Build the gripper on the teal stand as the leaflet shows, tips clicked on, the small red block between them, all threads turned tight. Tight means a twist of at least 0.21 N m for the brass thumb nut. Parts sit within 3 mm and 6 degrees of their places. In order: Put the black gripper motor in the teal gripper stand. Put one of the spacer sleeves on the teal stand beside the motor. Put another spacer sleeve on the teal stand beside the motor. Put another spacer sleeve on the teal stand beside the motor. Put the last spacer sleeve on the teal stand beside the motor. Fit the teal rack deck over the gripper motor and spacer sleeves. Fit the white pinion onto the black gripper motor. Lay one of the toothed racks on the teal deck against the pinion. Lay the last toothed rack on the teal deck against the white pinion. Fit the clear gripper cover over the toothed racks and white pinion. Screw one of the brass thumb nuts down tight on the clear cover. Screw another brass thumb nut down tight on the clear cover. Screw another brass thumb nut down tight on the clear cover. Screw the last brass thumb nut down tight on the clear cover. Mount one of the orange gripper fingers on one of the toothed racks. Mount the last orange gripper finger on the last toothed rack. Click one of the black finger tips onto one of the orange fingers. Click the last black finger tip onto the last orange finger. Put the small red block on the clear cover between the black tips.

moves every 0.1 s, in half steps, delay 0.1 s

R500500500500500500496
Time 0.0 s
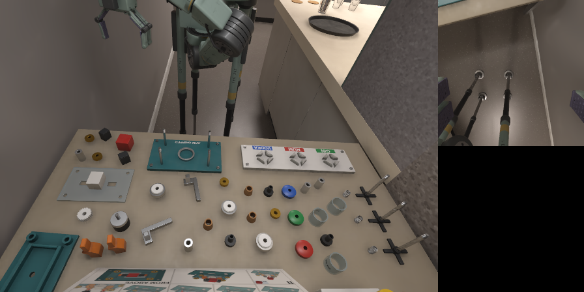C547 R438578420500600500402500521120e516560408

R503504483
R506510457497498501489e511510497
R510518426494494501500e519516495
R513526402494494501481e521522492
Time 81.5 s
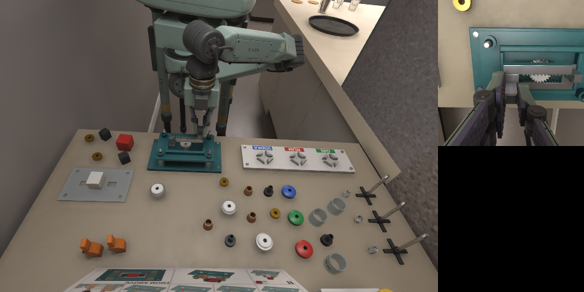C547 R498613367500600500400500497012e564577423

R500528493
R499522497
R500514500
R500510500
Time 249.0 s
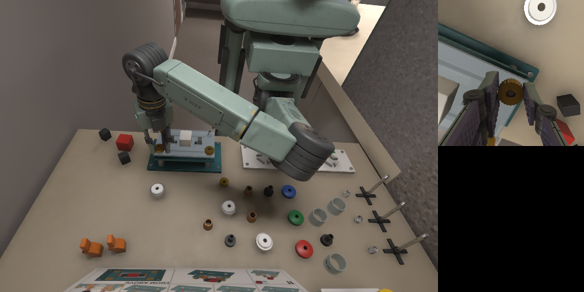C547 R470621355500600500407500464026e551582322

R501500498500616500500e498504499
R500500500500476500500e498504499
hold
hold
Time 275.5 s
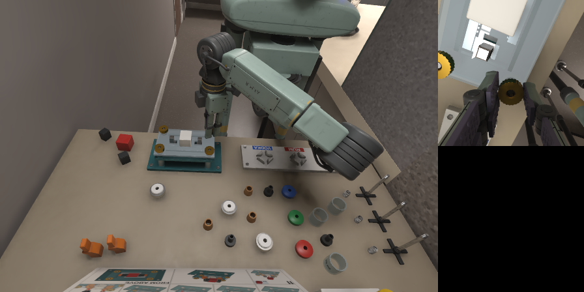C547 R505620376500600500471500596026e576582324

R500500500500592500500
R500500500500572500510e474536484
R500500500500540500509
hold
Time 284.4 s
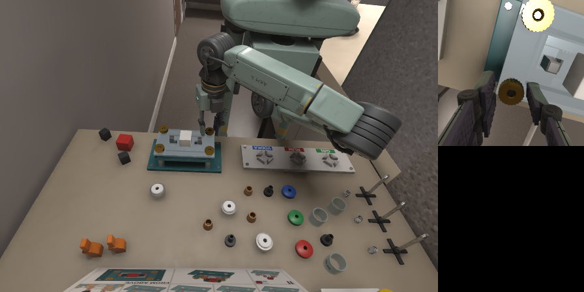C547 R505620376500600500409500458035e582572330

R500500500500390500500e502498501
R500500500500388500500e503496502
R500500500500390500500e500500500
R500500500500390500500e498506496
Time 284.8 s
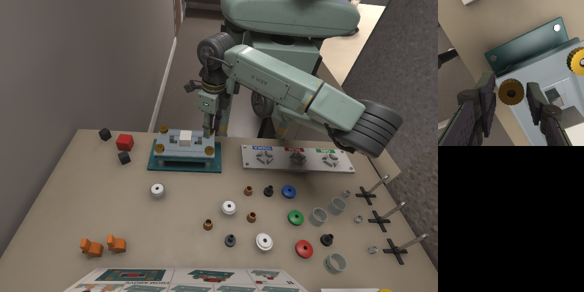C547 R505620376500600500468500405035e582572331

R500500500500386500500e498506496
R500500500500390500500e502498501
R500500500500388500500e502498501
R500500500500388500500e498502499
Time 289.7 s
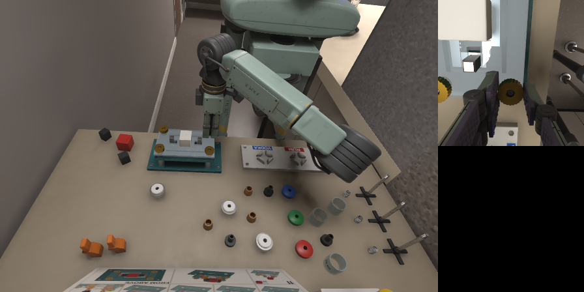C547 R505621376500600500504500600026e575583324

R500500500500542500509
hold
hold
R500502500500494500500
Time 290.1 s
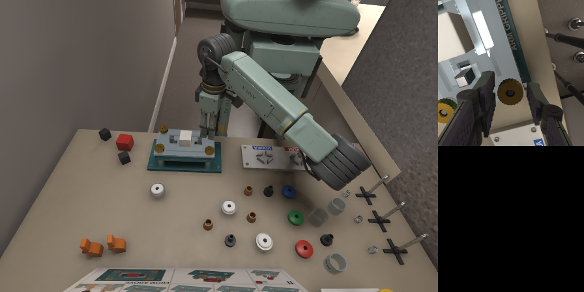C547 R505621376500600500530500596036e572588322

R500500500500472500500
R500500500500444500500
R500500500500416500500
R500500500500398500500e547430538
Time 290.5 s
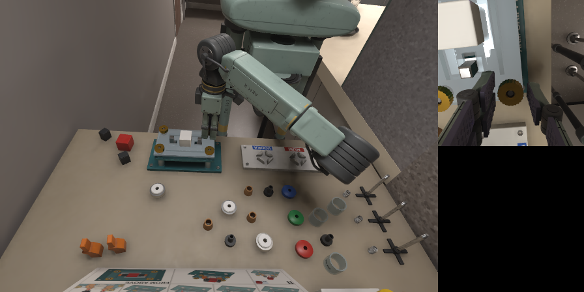C547 R505621376500600500501500600036e575584323

R501498498500388500500e540438539
R500498500500388500500e525462525
R500500500500388500500e508486510
R500500500500386500500e502498501
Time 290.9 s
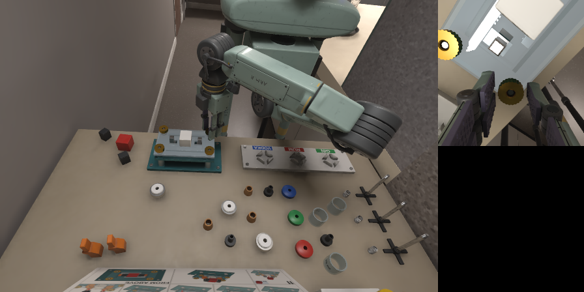C547 R505621376500600500428500570036e582572330

R500500500500386500500e499508494
R500500500499386502500e500510493
R500500500499388502500e503500499
R500500500500388500500e505494503
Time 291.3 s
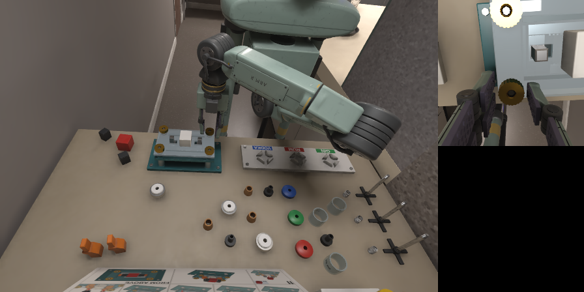C547 R505621376500600500400500493036e582573330

R500500500500388500500e502498501
R500500500500386500500e499504497
R500500500500384500500e497508493
R500500500500388500500e498506496
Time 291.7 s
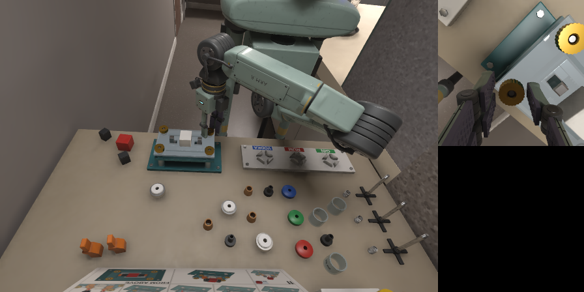C547 R505621376500600500438500422036e582572330

R500500500500386500500e503498502
R500500500500386500500e503496502
R500500500500386500500e500500500
R500500500500386500500e498506496
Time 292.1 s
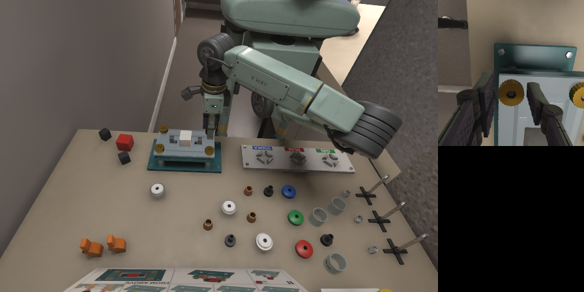C547 R505621376500600500517500401036e582572330

R500500500500388500500e503496502
R500500500500386500500e504492505
R500500500500388500500e500500500
R500500500500388500500e498506496
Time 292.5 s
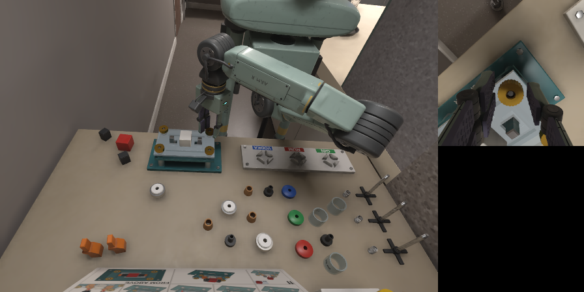C547 R505621376500600500584500446036e583572331

R500500500500386500500e495506497
R500500500500390500480e499498502
R500500500500406500500e510480514
R500500500500428500500
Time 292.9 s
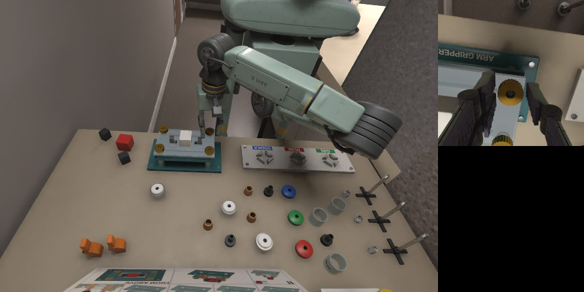C547 R505621376500600500597500524032e582572330

R500500500500458500500
hold
hold
R500500500500530500500
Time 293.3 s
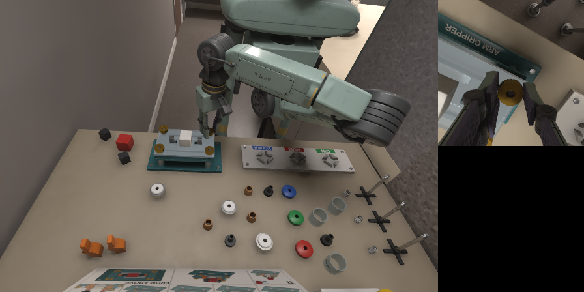C547 R505621376500600500588500548026e585567334

R500500500500562500500e475544468
R500500500500592500500
R500500500500608500500e451578453
R500500500500616500500e462560467
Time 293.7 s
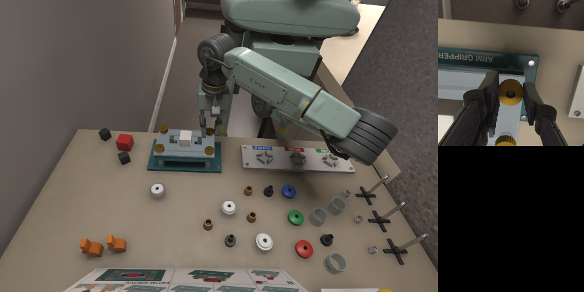C547 R505621376500600500600500500026e581575328

R500500500500618500500e486522489
R500500500500620500500e498502499
R500500500500618500500e498502499
R500500500500618500500e501496503
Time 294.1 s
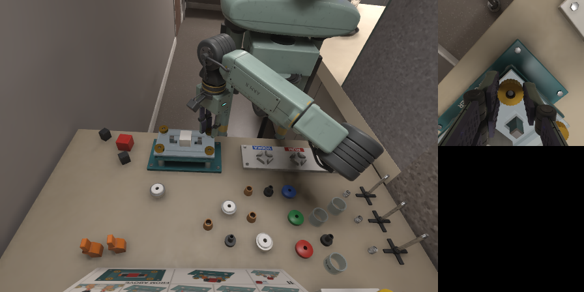C547 R505621376500600500565500424026e576582324

R500500500500620500500e501496503
R502500501500620500500e498504499
R502500501500620500500e502500501
R502500501500620500500e499498502
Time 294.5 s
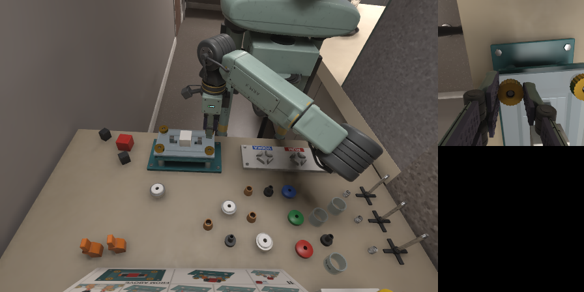C547 R505621376500600500482500402026e576583324

R502500501500614500500e492508498
R502500501500588500500e496502500
R502500501500558500500e500494504
R502500501498544499500e501492503
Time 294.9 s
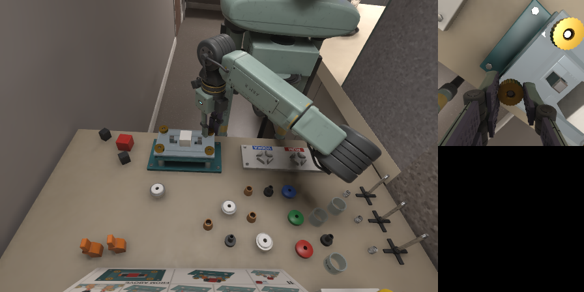C547 R505621376500600500422500437026e576583324

R502500501500540500500e503490507
R502500501500540500500
R502500501500544500500e497506498
R502500501500572500500e497506498
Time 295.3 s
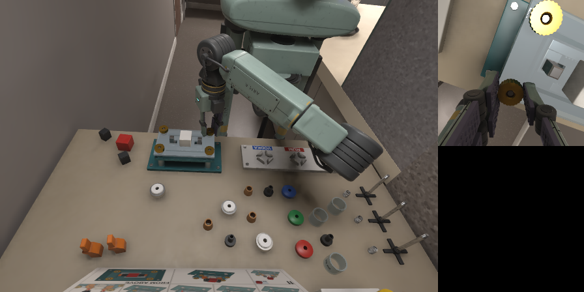C547 R505621376500600500407500464026e576582324

R502500501500600500500e501496503
R502500501500616500500e500500500
R500500500500472500500e498502499
hold
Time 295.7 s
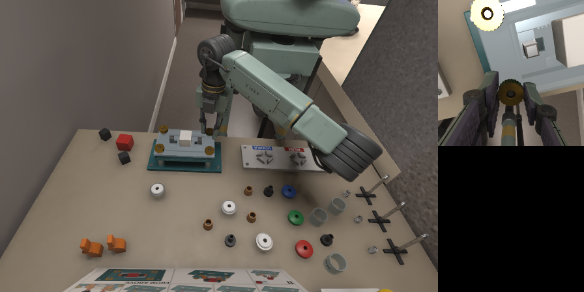C547 R505621376500600500403500526027e576583324

hold
hold
hold
R500498500500502500500
R500498500500504500500
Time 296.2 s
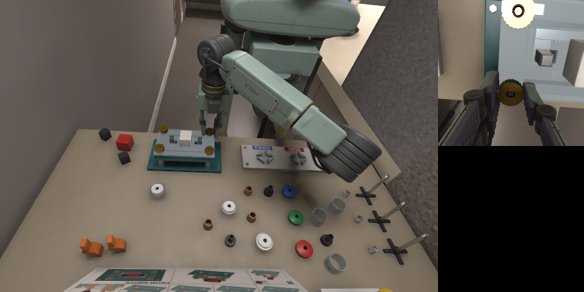C547 R505621376500600500400500490026e576583324

R500498500500506500500
R500498500500508500500
R500498500500508500500e502498501
Re509488505
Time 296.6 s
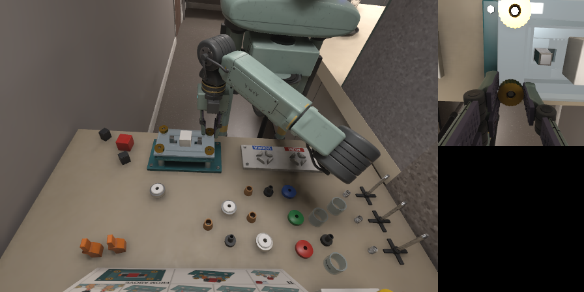C547 R505621376500600500400500495026e575584324

hold
R500498500500502500500
hold
hold
hold
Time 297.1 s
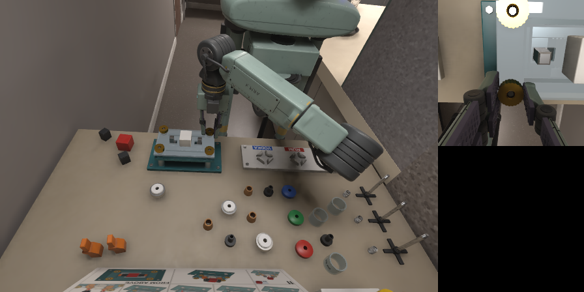C547 R505621376500600500400500496026e576582324

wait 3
R500496500500502500500
R500496500500504500500
R500496500500506500500
R500496500500508500500
R500496500500508500500
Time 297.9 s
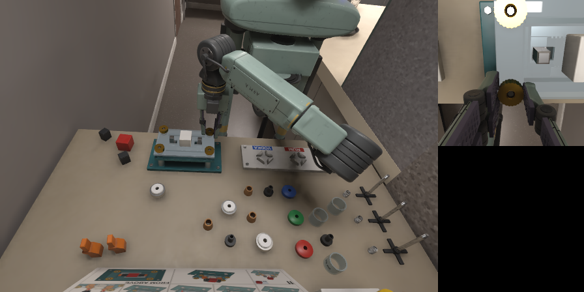C547 R505621376500600500400500499026e576583324

hold
hold
R500496500500504500500
hold
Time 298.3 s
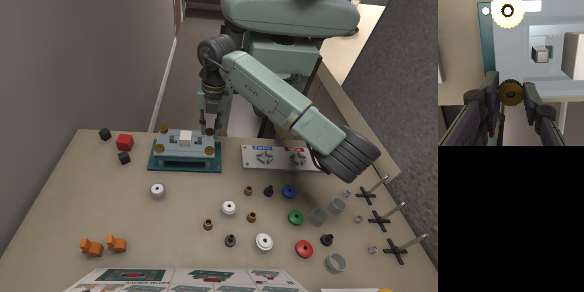C547 R505621376500600500400500502026e575584324

R500496500500504500500
R500496500500504500500
R500496500500504500500
hold
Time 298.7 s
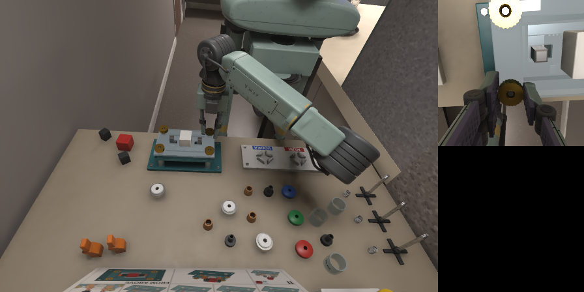C547 R505621376500600500400500504026e575584323

R500496500500502500500
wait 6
R500494500500504500500
R500494500500506500500
R500494500500506500500e504490505
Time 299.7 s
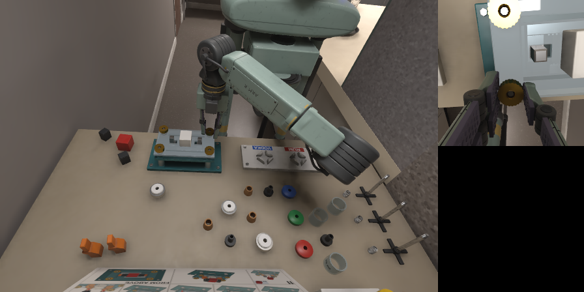C547 R505621376500600500400500505026e575584323

R500494500500508500500e509482508
Re511480509
R500494500500506500500e511480509
hold
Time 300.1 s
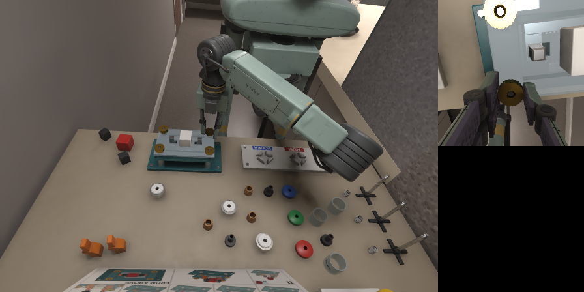C547 R505621376500600500400500509026e576582324

hold
hold
R500494500500504500500
hold
R500494500500504500500
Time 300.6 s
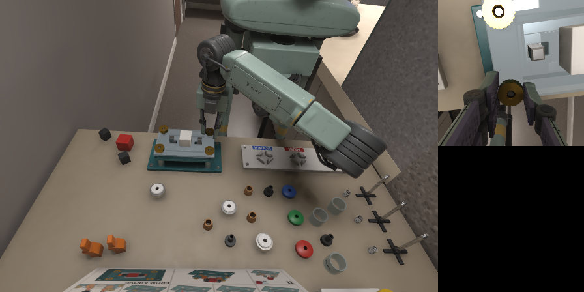C547 R505621376500600500401500511026e577581325

R500494500500504500500
R500494500500504500500
hold
hold
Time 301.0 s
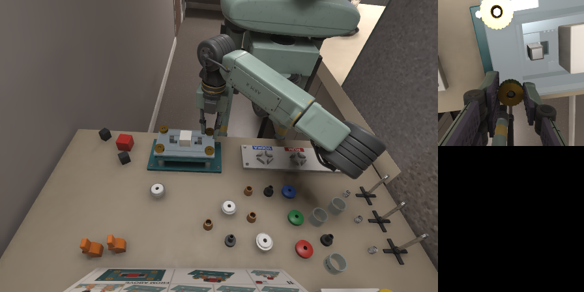C547 R505621376500600500401500513026e577581325

R500494500500502500511
hold
hold
hold
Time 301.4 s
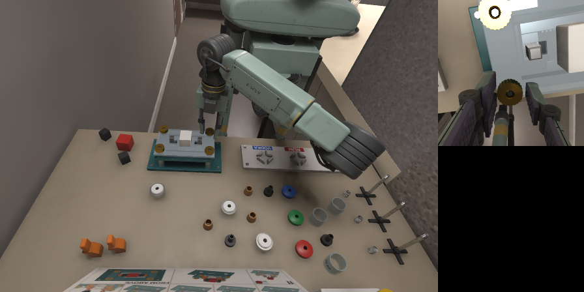C547 R505621376499600500401499514036e577581325

R500490500
R500472500
R493448489
R479430466500496500500
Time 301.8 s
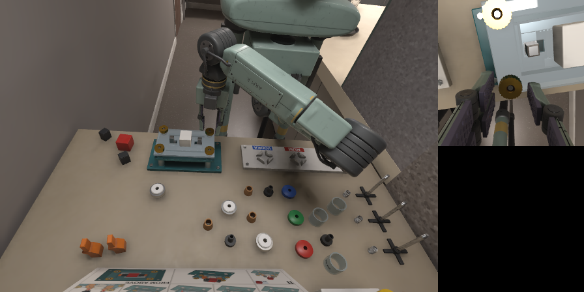C547 R505616375500600500401500514037e577580325

R462438436500492500497
R445466410500488500500
R435490392498486499496
R431500387498484499500
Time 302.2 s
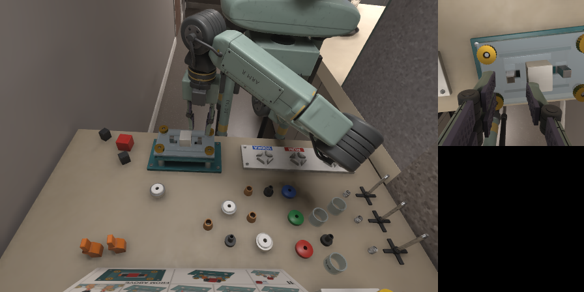C547 R496606361500600501400500508033e574577326

R431502387497484501500
R433502388497486501500
R433502388497486501496
R431502387496484502500
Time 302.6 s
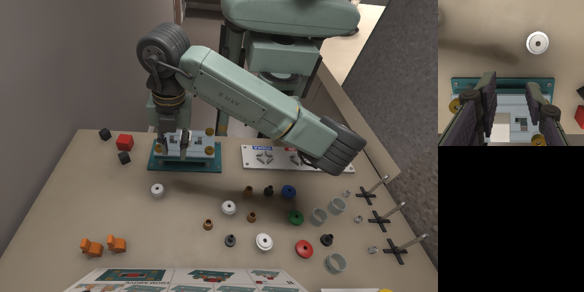C547 R482605337501600502400501497032e565578324

R430502384496484502497
R431504387497486501500
R432504390497486501500
R431504387496486502500
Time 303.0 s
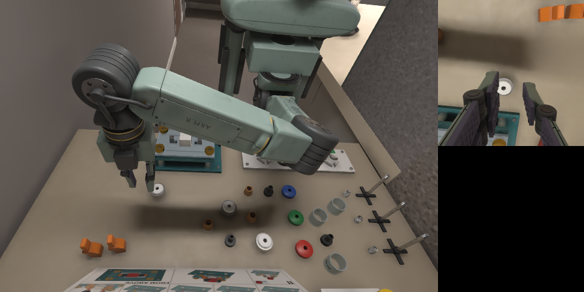C547 R467606313501600502401501486026e552579324

R439522397496486502500
R454552422496488500500
R469568448496492500497
R482564475
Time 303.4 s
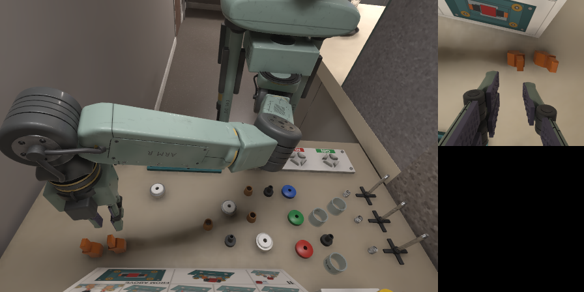C547 R456612294501600502403501477026e535580326

R495542492
R500518500
R500504500499500502500
R500502500
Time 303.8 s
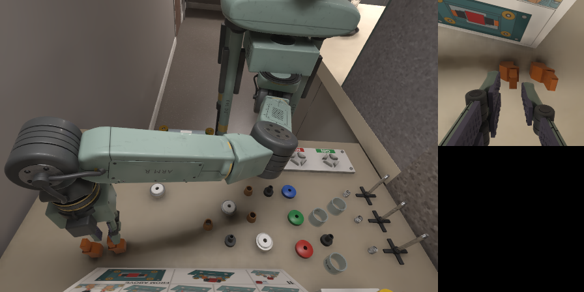C547 R455619292500600500403500476023e535585324

hold
hold
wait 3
R500504500
hold
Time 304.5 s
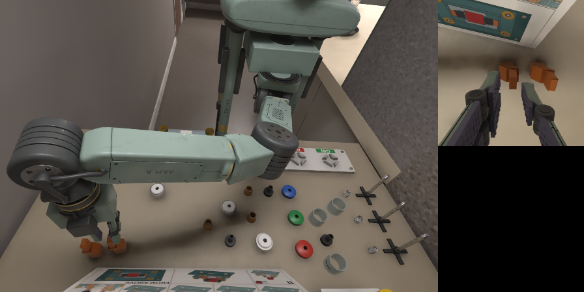C547 R455620292500600500403500476023e535585324

hold
hold
R498508499
R496520500
R497534501
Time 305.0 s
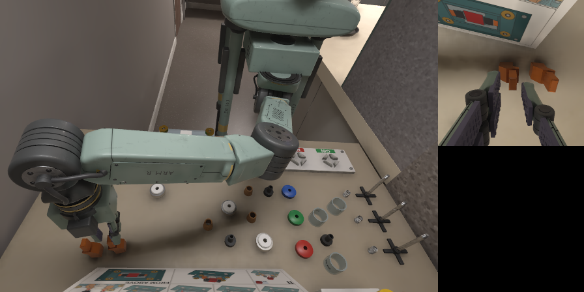C547 R455621292500600500403500476023e535585324

R497540501
R498536499
R500526500
R500514500
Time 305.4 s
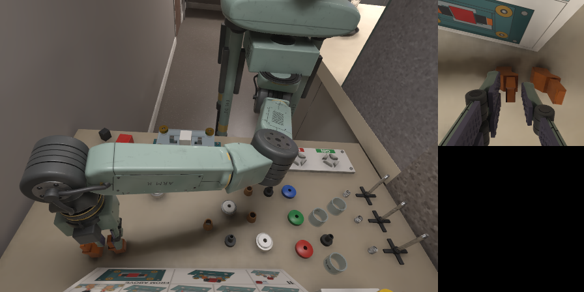C547 R454628292500600500403500476023e536589323

hold
R500500500
R502500501500502500484
hold
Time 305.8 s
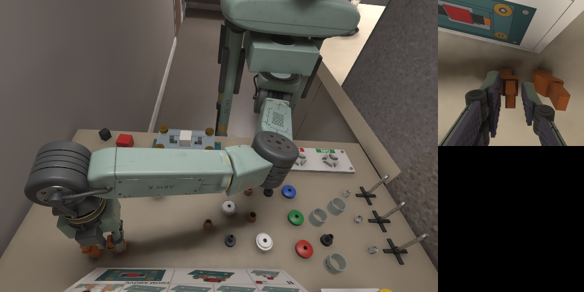C547 R454630292500600500403500476023e537590322

R500500500500500500500
hold
hold
hold
hold
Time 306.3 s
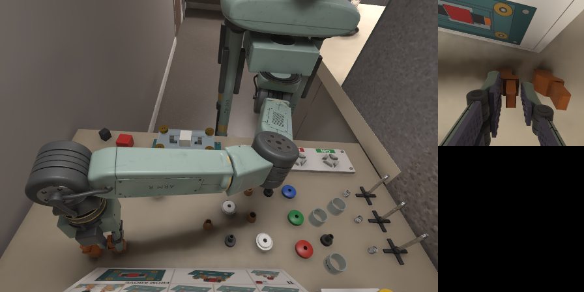C547 R454630292500600500403500477019e537590322

hold
hold
hold
R500500500500500500497
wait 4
R500480500
R502460504
